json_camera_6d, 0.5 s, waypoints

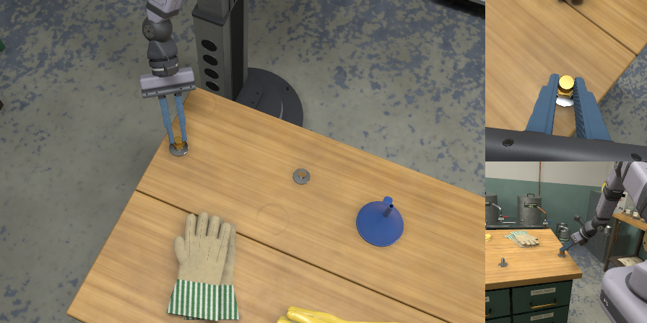R -164 -63 1478, 13 91 39, -98 18 -9, 20. Camera 2248, 0 -42 -91
{"arm": {"position": [-0.164, -0.063, 1.478], "rotation": [0.152, 0.369, -0.917, -0.980, 0.177, -0.090], "gripper": 0.020}}

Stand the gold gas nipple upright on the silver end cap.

{"arm": {"position": [-0.165, -0.059, 1.483], "rotation": [0.151, 0.368, -0.918, -0.981, 0.173, -0.091], "gripper": 0.012}}
